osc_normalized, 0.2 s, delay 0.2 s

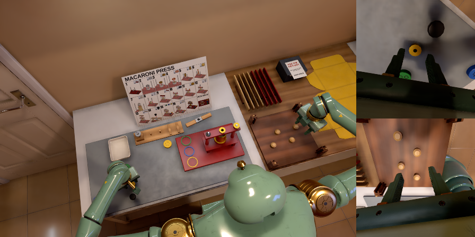R 385 -407 182, 0 0 -100, -97 -23 0, 50. L 379 409 60, 0 0 -100, -32 95 0, 43. Base. Camera 75 193 1240, 43 -6 -90, -26 -96 -5

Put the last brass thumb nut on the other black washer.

[0.000, 0.000, 0.000, 0.000, 0.000, 0.000, 0.08, 0.002, 0.000, -0.104, 0.001, 0.000, 0.014, 0.22, 0.000, 0.000, 0.000]
